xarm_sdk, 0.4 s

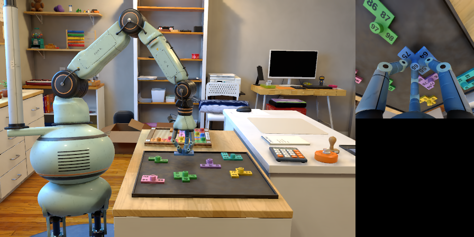R -271 -441 784, 0 0 -100, -6 -100 0, 16, tips 0 -16 147, 15 9 146, -13 8 146. Base. Camera -1521 -6 1197, 93 -30 -21, -30 -95 2
arm.set_servo_cartesian([-271.1, -441.4, 783.6, -179.8, 0.0, -3.7])
arm.set_gripper_position(97)
arm.move_thumb(0.0, -16.4, 146.5)
arm.move_index(14.6, 8.8, 146.5)
arm.move_middle(-12.8, 7.5, 146.4)
base.move(0.0, 0.0, 0.0)

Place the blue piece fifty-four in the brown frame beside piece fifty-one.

arm.set_servo_cartesian([-202.1, -452.8, 796.8, -179.7, -0.1, -3.6])
arm.set_gripper_position(8)
arm.move_thumb(0.0, -11.9, 144.5)
arm.move_index(9.1, 4.8, 143.5)
arm.move_middle(-7.3, 4.0, 143.4)
